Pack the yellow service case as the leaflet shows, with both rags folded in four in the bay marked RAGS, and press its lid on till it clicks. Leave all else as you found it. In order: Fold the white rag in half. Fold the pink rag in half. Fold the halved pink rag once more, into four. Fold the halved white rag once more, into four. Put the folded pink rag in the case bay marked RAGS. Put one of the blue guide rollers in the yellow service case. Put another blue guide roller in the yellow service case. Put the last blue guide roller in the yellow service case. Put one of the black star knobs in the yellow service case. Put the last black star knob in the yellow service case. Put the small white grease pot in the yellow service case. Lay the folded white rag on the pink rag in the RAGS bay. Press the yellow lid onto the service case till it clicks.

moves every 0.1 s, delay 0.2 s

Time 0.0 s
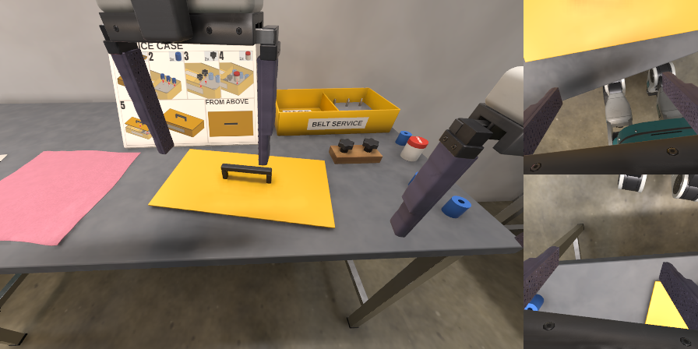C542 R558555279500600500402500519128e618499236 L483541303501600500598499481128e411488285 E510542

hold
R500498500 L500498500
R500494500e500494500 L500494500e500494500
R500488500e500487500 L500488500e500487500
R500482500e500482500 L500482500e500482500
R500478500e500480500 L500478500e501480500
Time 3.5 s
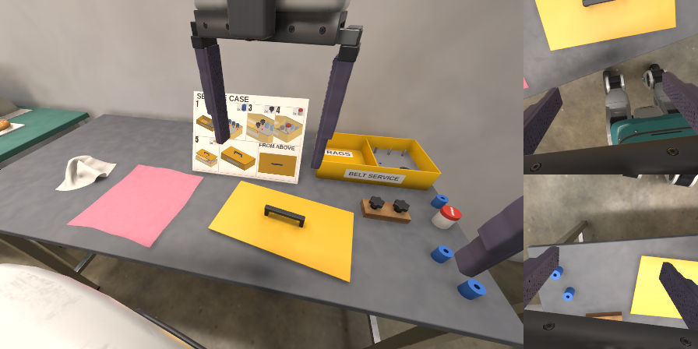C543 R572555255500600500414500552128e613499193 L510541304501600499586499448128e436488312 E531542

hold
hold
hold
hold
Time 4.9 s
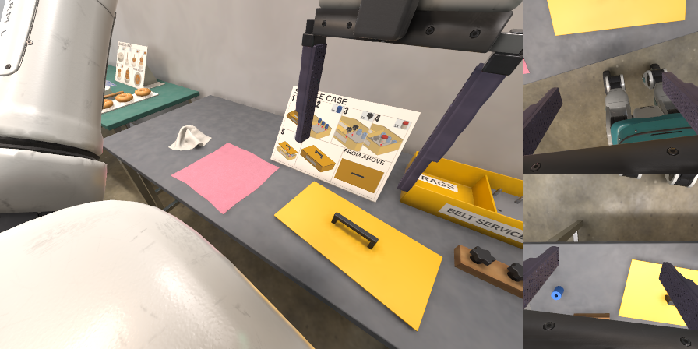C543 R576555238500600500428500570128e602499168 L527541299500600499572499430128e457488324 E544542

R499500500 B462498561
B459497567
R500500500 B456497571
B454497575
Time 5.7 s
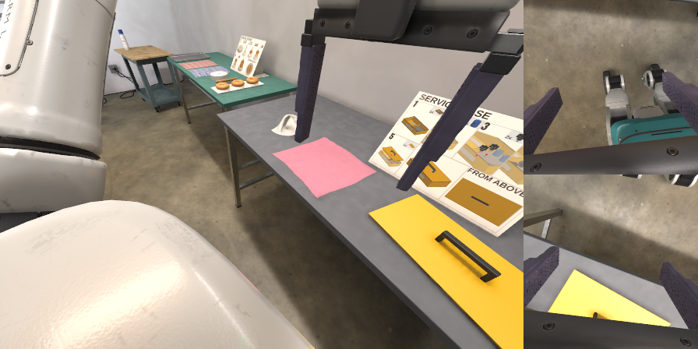C543 R576555238500600500428500570128e602499168 L526541299501600499572499430128e457488324 E544542

B451497580
R500500500 B452497577
B454497574
B456497570
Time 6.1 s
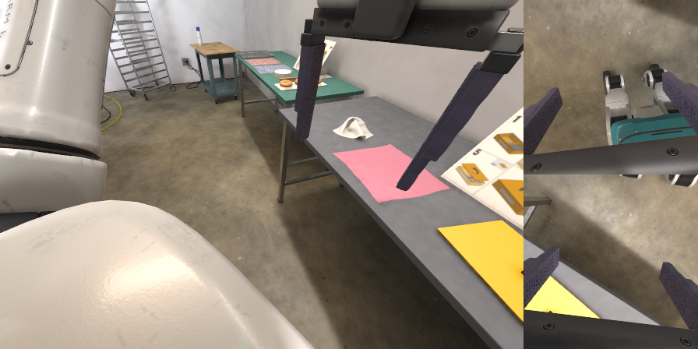C543 R576555238500600500428500570128e602499168 L526541299501600499572499430128e457488324 E544542

B460497565
B463498560
B467498554
B471499547
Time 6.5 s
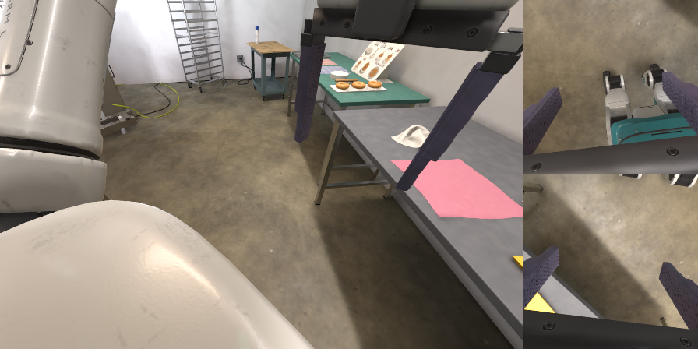C543 R576555238500600500428500570128e603499168 L526541299501600499572499430128e460488326 E544542

R501500499 B476499539
L502501500 B481500530
B487500522
B492500513
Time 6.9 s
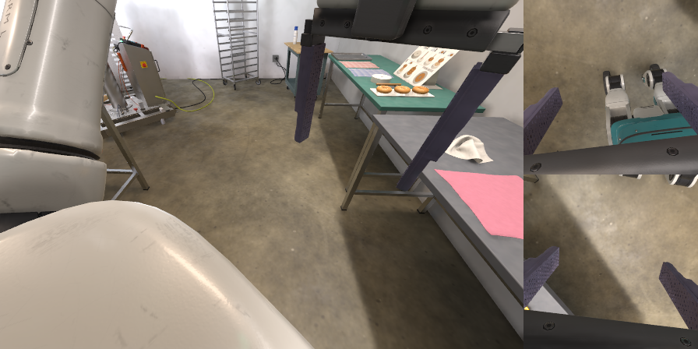C543 R576555238500600500429500570128e603499168 L527541299501600499572499430128e458488325 E544542

R501500500 L501500500 B498500506
B505500506
B513500513
B521500523
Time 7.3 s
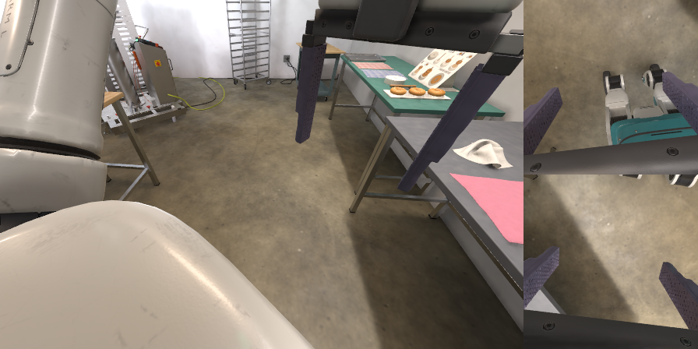C543 R577554238500600500429500570128e602499169 L527541299501600500572499430128e457488324 E544542

R500501502 B529501533
B537502542
L500500502 B544502550
B551502557
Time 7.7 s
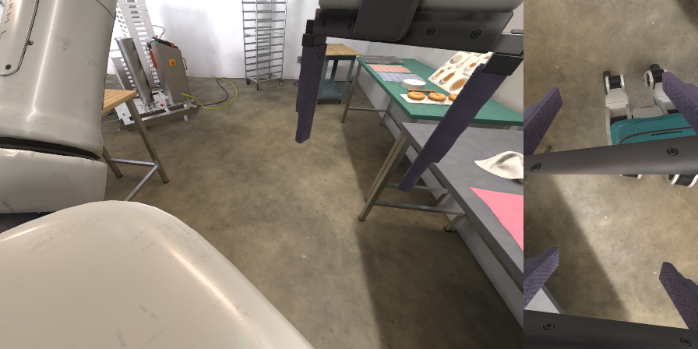C543 R576555238500600500428500570128e602499169 L527541299501600500572499430128e457488324 E544542

L500501501 B556503563
L500501501 B560504568
R500500502 B564504572
B567505575
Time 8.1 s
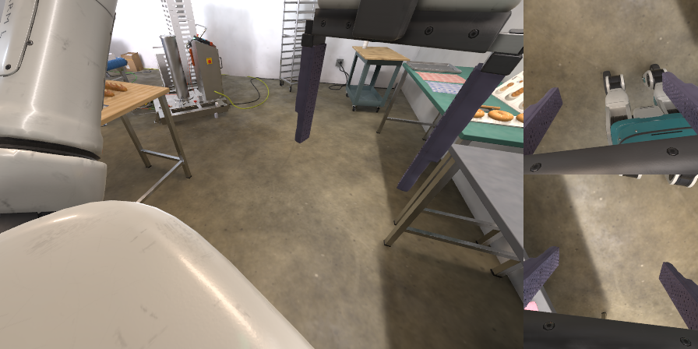C543 R576555238500600500428500570128e602499169 L526541299500600500572499430128e457488324 E544542

R500500501 B569505577
B569505577
B568505577
B567505576
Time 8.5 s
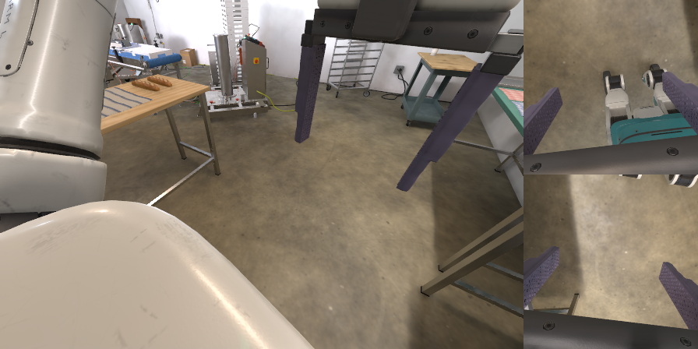C543 R576555238500600500428500570128e598499162 L526541299500600499572499430128e457488322 E544542

B565504573
B561504569
B557504564
B552503558
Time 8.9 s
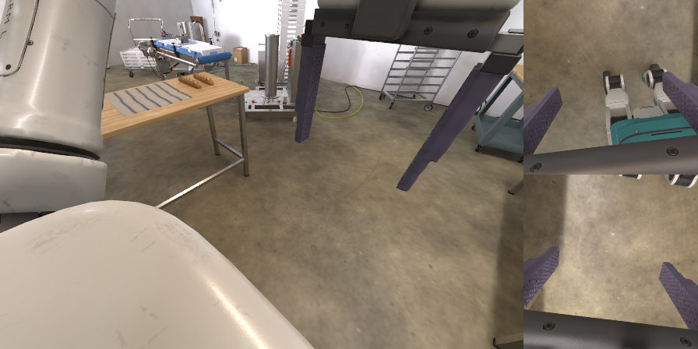C543 R576555238500600500428500570128e602499168 L526541299500600499572499430128e456488324 E544542

B545502551
B538501543
B531501535
R499500498 B524501526
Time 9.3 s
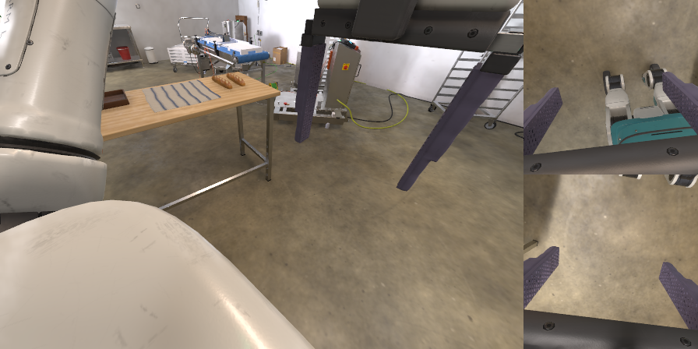C543 R576555238500600500428500570128e600499166 L526541299500600499572499430128e457488323 E544542

B515500517
L500499498 B507500508
L500499497 B502500500
B502500492
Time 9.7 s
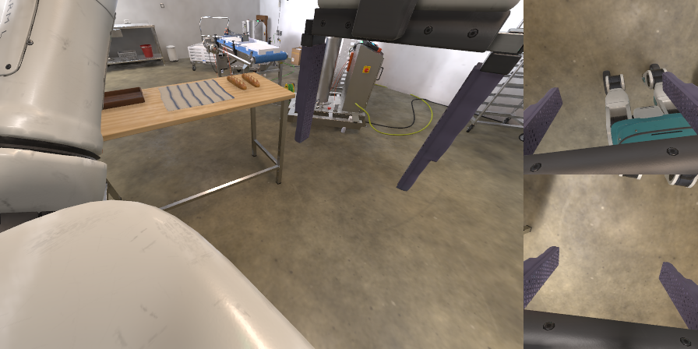C543 R576555238500600500428500570128e602499168 L527541299500600499572499430128e457488324 E544542

B505500486
R501500500 B509500481
B512500476
B514499470
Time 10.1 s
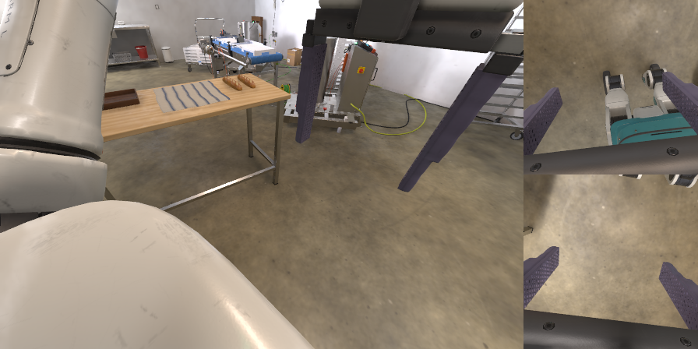C543 R576555238500600500429500570128e602499168 L527541299500600499572499430128e457488324 E544542

L501500500 B516499464
R501500499 B518499459
B521499454
B523499450
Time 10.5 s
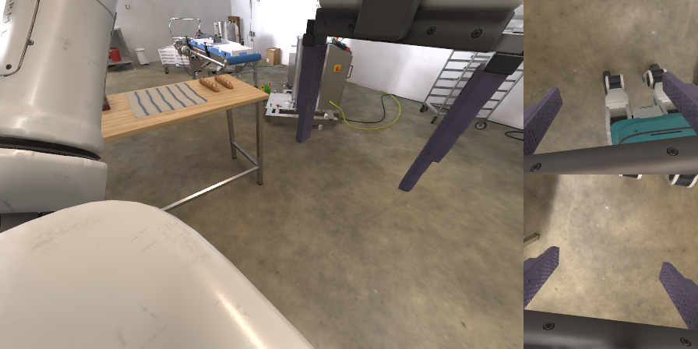C543 R576555237500600500429500570128e602500168 L527541299500600499572499430128e457488324 E544542

B525499445
B526499440
B528498436
B530498433
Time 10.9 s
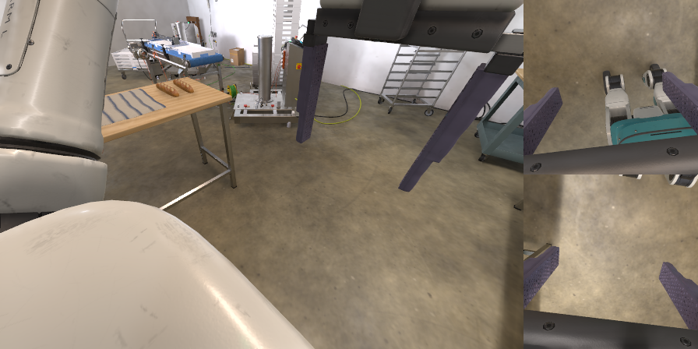C543 R576554237500600500429500570128e602500170 L527541299500600499572499430128e454488322 E544542

B531498429
L501500500 B533498426
B534498423
B535497421
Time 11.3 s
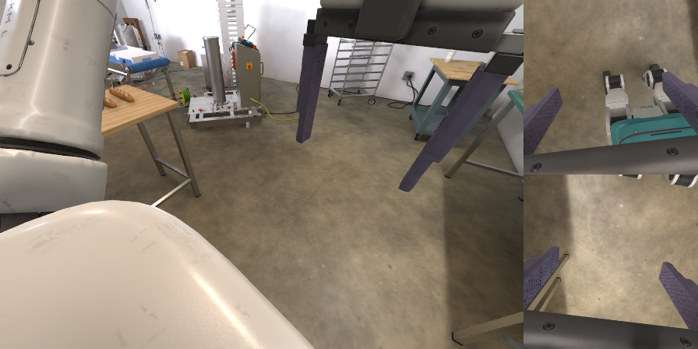C543 R576554237500600500429500570128e602500168 L527541299500600499572499430128e457488324 E544542

B536497419
B536497418
B537497417
R500500499 B537497416
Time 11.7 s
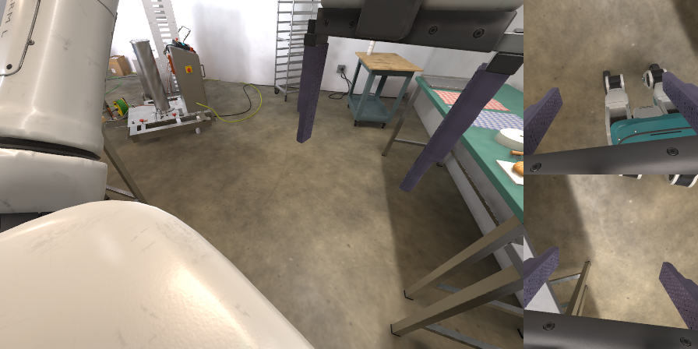C543 R576555237500600500429500570128e602500170 L527541299500600499572499430128e453488321 E544542

B537497415
B537497415
B537498416
B537498417
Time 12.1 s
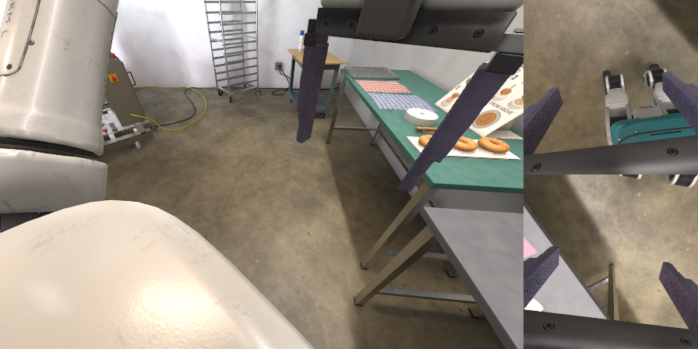C543 R576555237500600500429500570128e602500168 L527541299500600499572499430128e457488324 E544542

B536497419
B536497421
B535497422
B533498424
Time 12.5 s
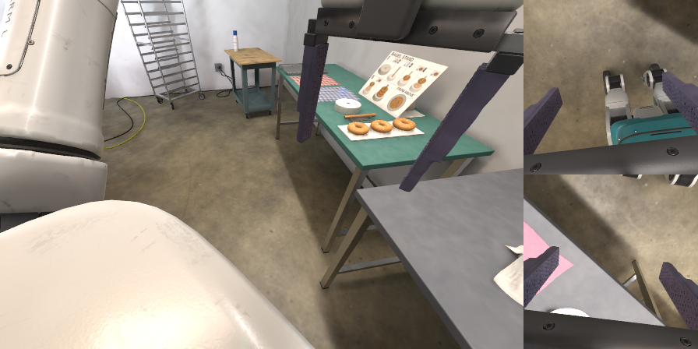C543 R576555237500600500428500570128e602500168 L527541299500600499572499430128e457488324 E544542

B531498428
B530498431
B529498435
B528499438
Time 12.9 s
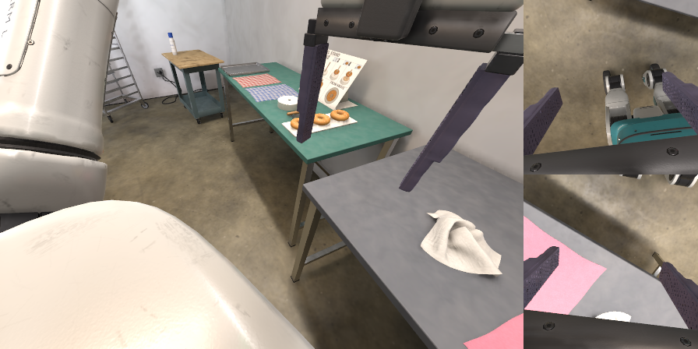C543 R576555237500600500429500570128e602500168 L527541299500600499572499430128e458488324 E544542

B526499443
B523499447
R500500500 B521499452
B519499457
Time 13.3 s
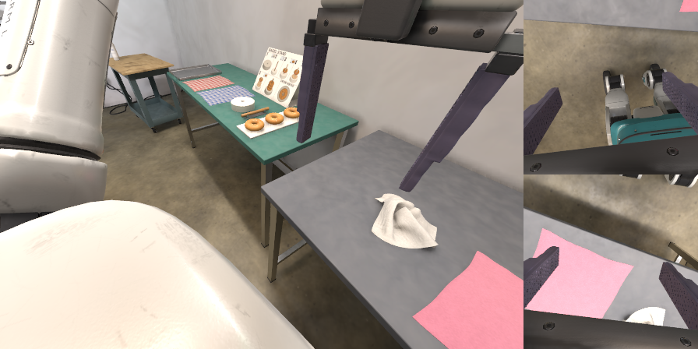C543 R576555237500600500428500570128e602500169 L527541299500600499572499430128e454488322 E544542

L499500500 B517499462
B515500467
R499500500 B512500473
B509500478
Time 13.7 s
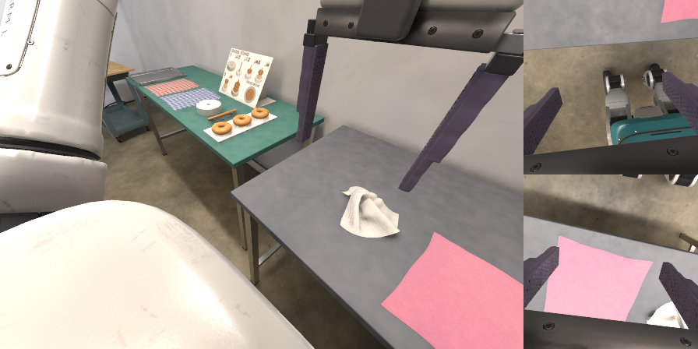C543 R576555237500600500429500570128e602500169 L527541299500600499572499430128e455488323 E544542

B507500484
L499500500 B505500490
R500500501
hold
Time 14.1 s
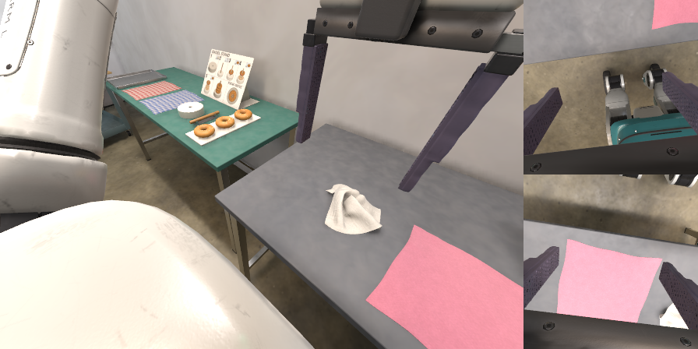C543 R576555237500600500428500570128e602500168 L527541299500600499572499430128e457488324 E544542

hold
hold
R500500500
hold
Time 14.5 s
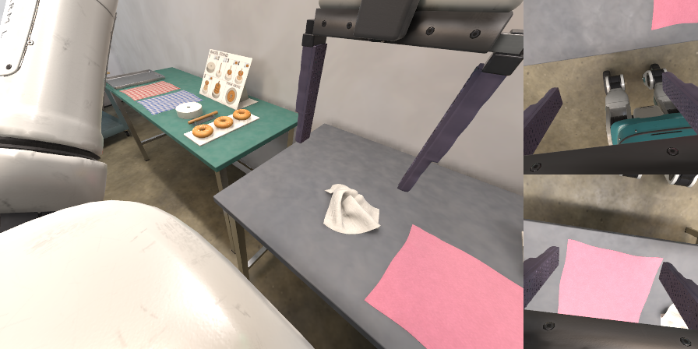C543 R576555238500600500429500570128e602499168 L527541299500600499572499430128e457488324 E544542

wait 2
E485502
E456506
E422511
E393515
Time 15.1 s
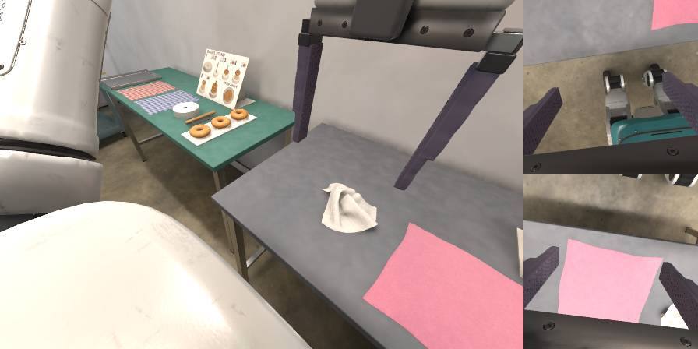C544 R575554246500600500422500562128e608499179 L519541302500600499578499438128e447487319 E538543

E379517
E382516
E403513
E437508
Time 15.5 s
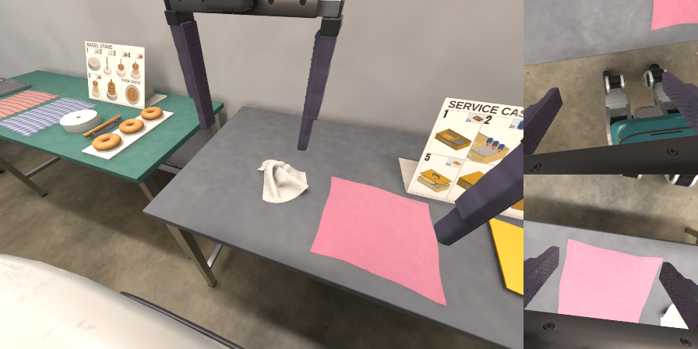C547 R557553281500600500401500517128e618498239 L481539304501600500599499483128e410486284 E509547

hold
hold
hold
hold
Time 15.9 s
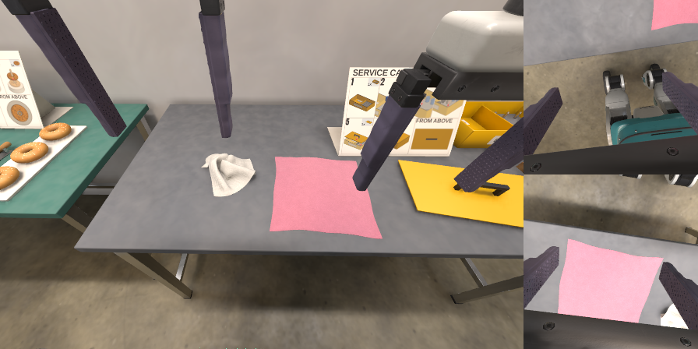C549 R548552290500600500400500501128e615497258 L470539300501600500600499499128e402485270 E500548

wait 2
R488510516503498500460 L498511507502507500460
R476521533506497500460 L495522514504515499460
R470525540507496500460 L493527518504517498460
R470524540507496501460e476498525 L494527518504517499460
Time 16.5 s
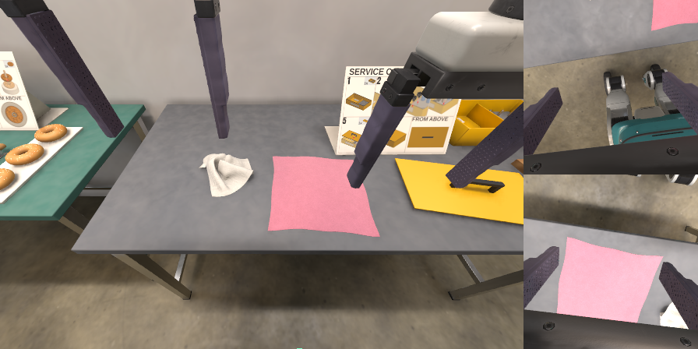C549 R544555295500600503400500499128e610497264 L469542302501600502600499492128e400489272 E500548

R471523538507496501460e476499523 L495526516505517499460
R472523538508496501460e475502524 L495525516505517498460
R471524540508496501460e476505524 L495525517505517498460
R470524540508496502481e475507523 L495526517504517498460
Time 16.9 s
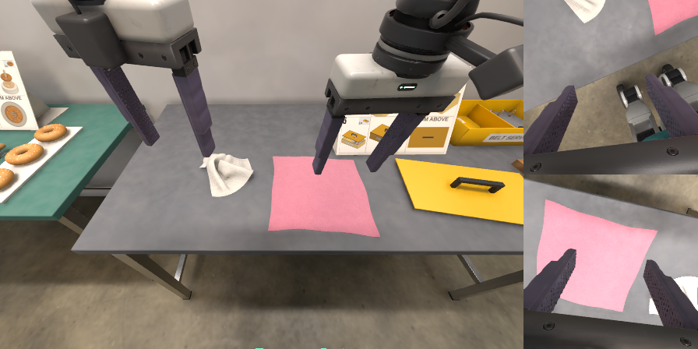C549 R532566312499599513400500493065e600497275 L466554310505600508594498466088e395496274 E500548

R471524539508496502500e474509521 L496526516504516498472
R471523539508496501500 L496525516504516497500
R471523539508496501500 L495525516504517497500
R471523539507496502500 L495526516504517497500e488518500
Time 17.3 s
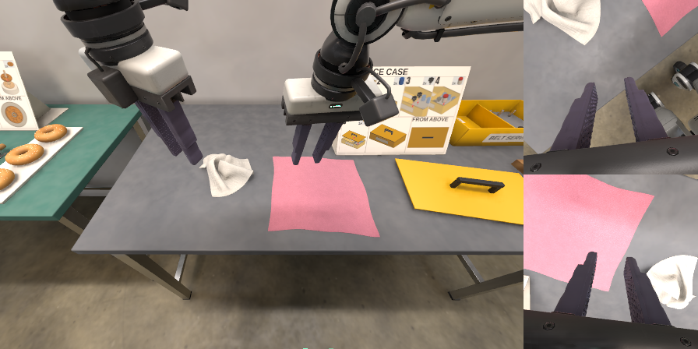C549 R520576329497597523401500487035e588501285 L464565317510599512582498443035e390505276 E500548

R471523539507496502500 L496526515504517497500e489517499
R471523539508496502500 L496525515503517496500e490520500
R470523539508496502500 L496525515503517496500e491520500
R470523540508496502500 L495525516503517496500e493520501
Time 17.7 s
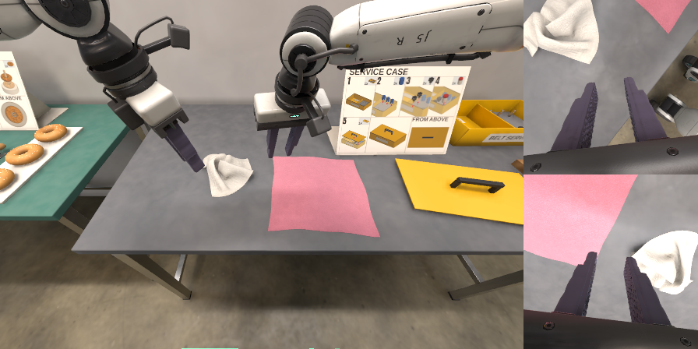C549 R505588348493594533402500481035e575508293 L462578325520597514562498421035e385513276 E500548

R471523539508496502500 L496525515503517496500e494519501
R471522539508496502500 L496526515503516496500e495518501
R470522539508496502500 L496526514503516496500
R472521537507496502500 L496525514502517496500
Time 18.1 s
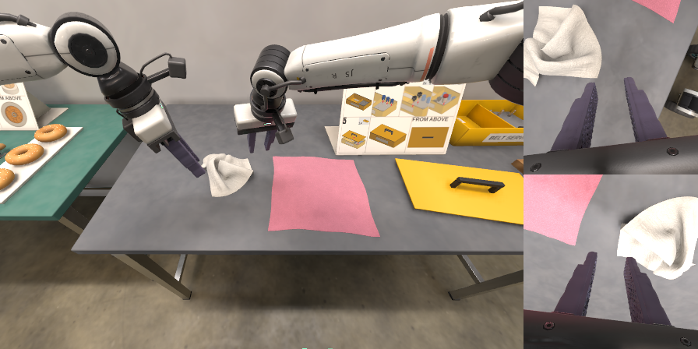C549 R493598365489590542403500475035e562518298 L461589332529595511540499408035e383522277 E500548

R483513523505498502500 L496525514502517495500
L496525514502517495500
R501499502 L496524513501517495500
L496523512501516496500
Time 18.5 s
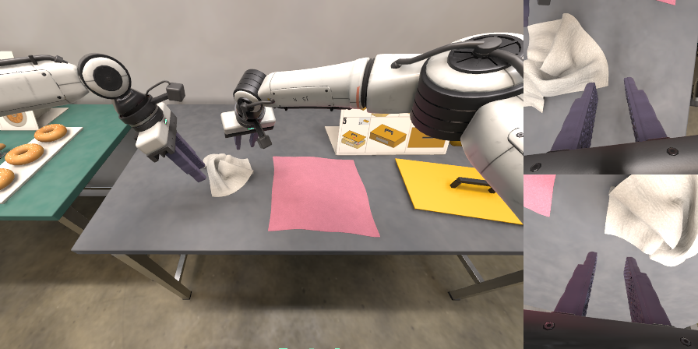C549 R485604374486587547404500472035e553526300 L459601338538592505515499401035e383530279 E500548

R500500501 L498515508502510498500
L499505503
hold
L500499500500500500500
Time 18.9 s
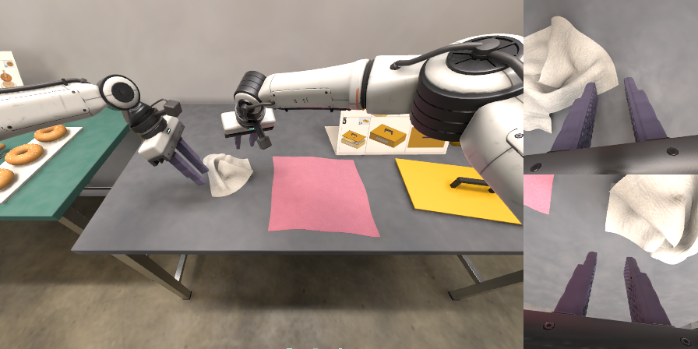C549 R485604375486587548404500472035e554526300 L458607341542591500500500400035e385536282 E500548

hold
hold
R499515504500499500500 L507513500500497500500e503502503
R498531507500498500500 L514526501500495500500e506507506
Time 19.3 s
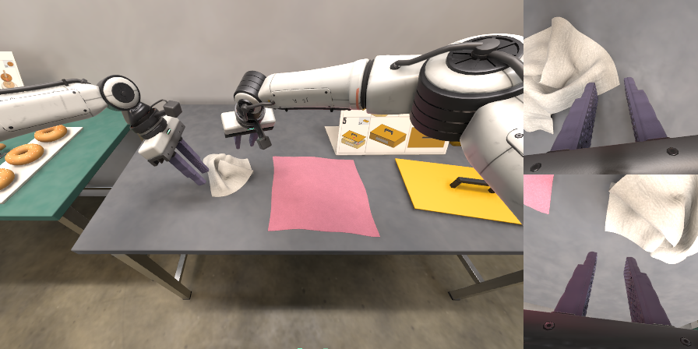C549 R485604375486587548404500472035e554526300 L458607341542591500499500400035e385536282 E500548

R498538509500498500500 L517531502500494500500e508508508
R498535509500498500500 L515529502500493500500
R499527505 L510524500
R499521502 L505520500500498500500
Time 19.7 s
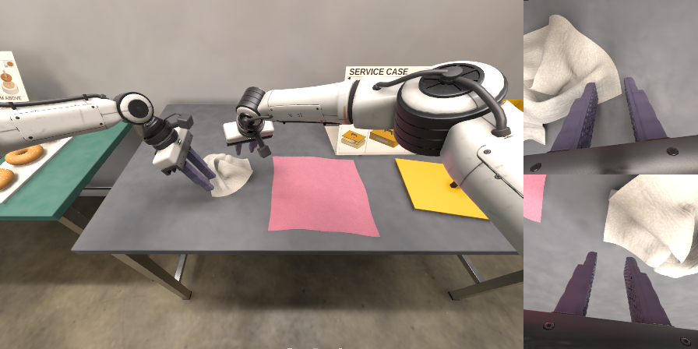C549 R485617378484587547405500469035e549536300 L463617342542591503507500400035e388539285 E500548

R500517501 L502516501
R500514501 L501514500
R500508501 L500508500
hold
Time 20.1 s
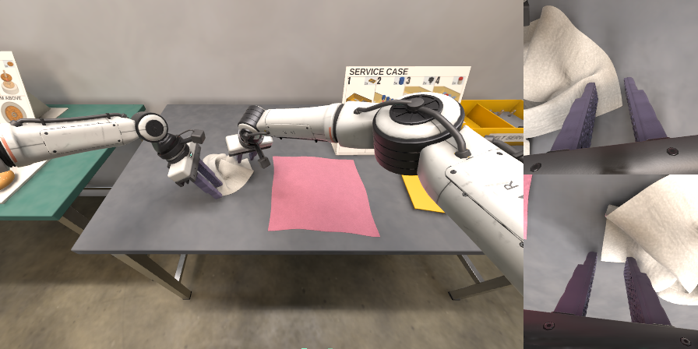C549 R484626379484587547405500469035e548541300 L466626342542591504510500401035e390542286 E500548

hold
R501506499500500499465 L499504499499500500465
hold
hold
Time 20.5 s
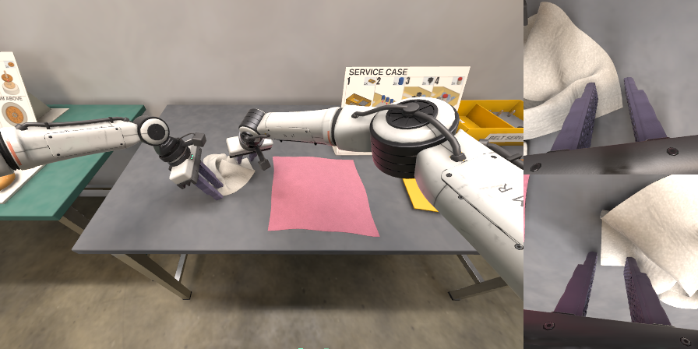C549 R484626380483586548405499469035e548542301 L466626342542591505510501401035e390543286 E500548

hold
hold
hold
hold
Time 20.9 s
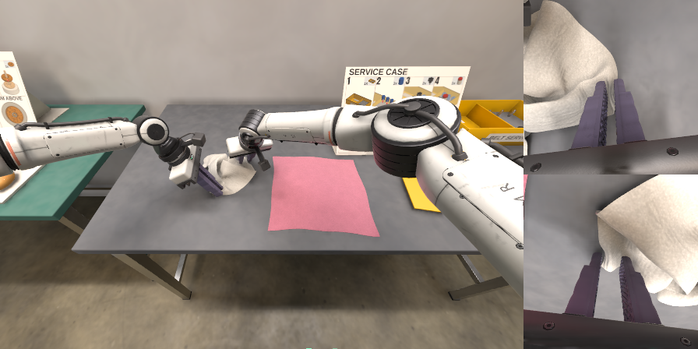C549 R484626380483586548405499468003e548541301 L466626343542590505510501401002e390543286 E500548

hold
R502504500 L499503499
R502495500 L499494499
R502485500 L499484499
R500476500 L500476500
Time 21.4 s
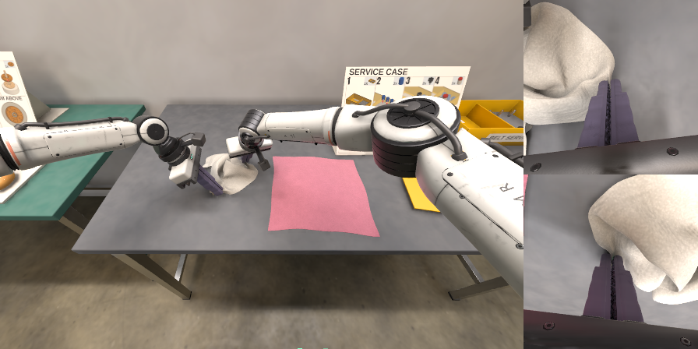C549 R484624379484586548405500468002e548541300 L465624342542591504510500401002e390542285 E500548

R500476499 L500476499
R500485500 L500485499
hold
hold
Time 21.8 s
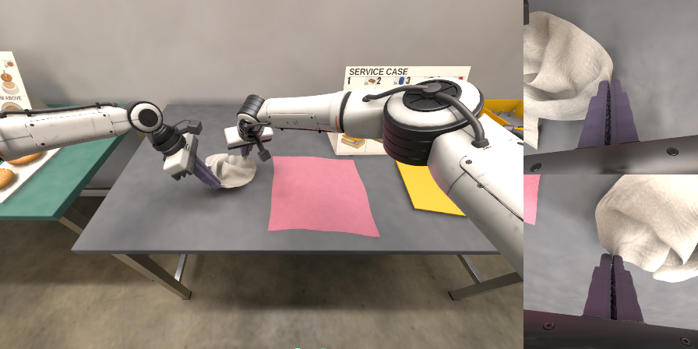C549 R484616379484586548405500469002e550535301 L465616342542591504510500401002e388539285 E500548

hold
hold
R501491488498508501500 L494491493500500502500
R502481476495515503500 L488481486499501504500
R502476471495518503500 L486476482499502504500e490481490
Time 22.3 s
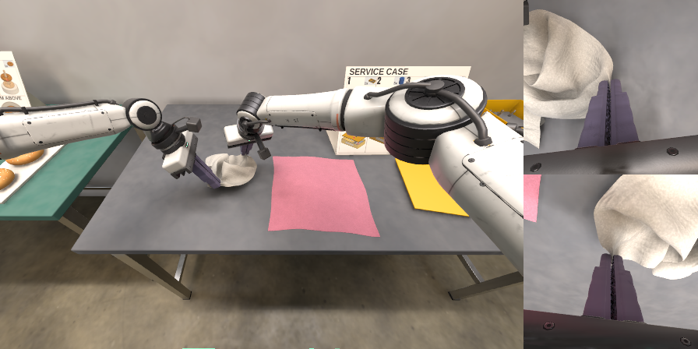C549 R484615377486587547404499473002e550533300 L464615340541591504510500401002e387538283 E500548

R502477471495518503500 L486477482498502504500
R502478472494518503500 L486478483498501504500
R502478472494518504500e501476495 L486478483499501504500
R502478471495519504500 L486477483499502505500
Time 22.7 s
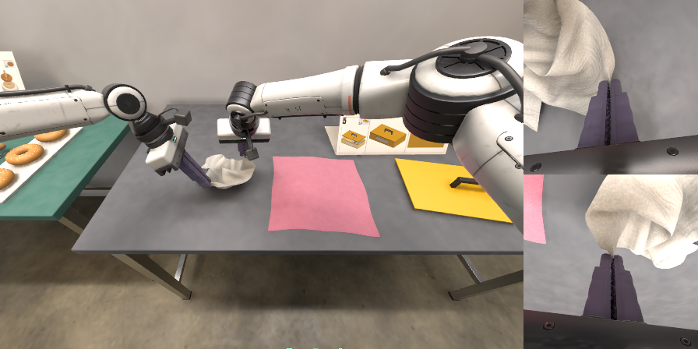C549 R485606366493589545400493496002e552523299 L459606334536593502508499400002e382531279 E500548

R502477471495519503500 L487477483498502505500
R501478471494518503500 L487478483498501504500
R501478471494518503500 L486478483498501504500
R501478471495518504500 L486477483498501504500
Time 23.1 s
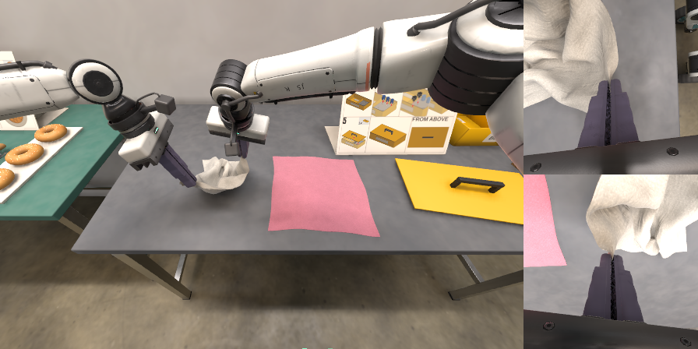C549 R486594352500592538405488528002e552513297 L452595326529596500506498400002e379526274 E500548

R501477472495518504500 L486477483498502505500
R501477472495518503500 L486477482499502505500e495488489
R501478471494518503500 L486477482499501504500
R500478469494518503500 L485478482498501504500
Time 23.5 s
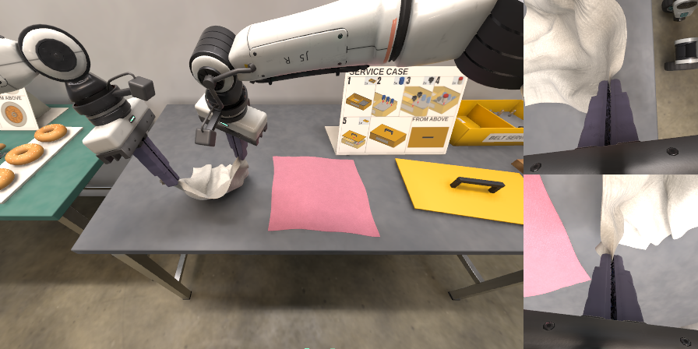C549 R486586341503595532415486551002e553506294 L447586319523597498505497400002e376522269 E500548

R501478469495518503500 L485478482498502505500
R501478468495518504500 L485477481498502505500
R500477467495518504500 L485477480498501504500
R500477467495518503500 L484477480499501504500
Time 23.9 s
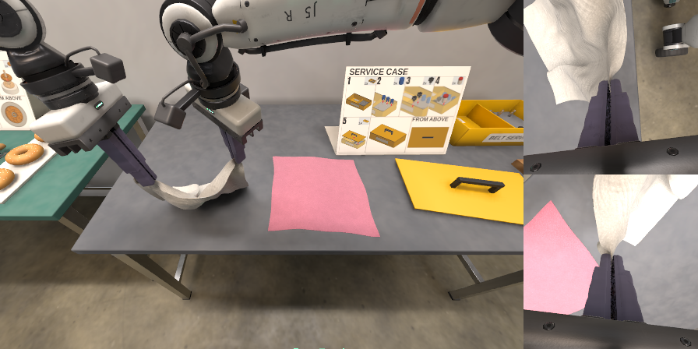C549 R486575325506597522436487575002e554499291 L439574310516599496503495400002e373519263 E500548

R500478466494518503500e503483489 L484478480499502504500
R500478465494518503500 L483478480498502505500
R501477465495518503500 L484477480498501505500
R500477465495518504500 L484477479498501504500
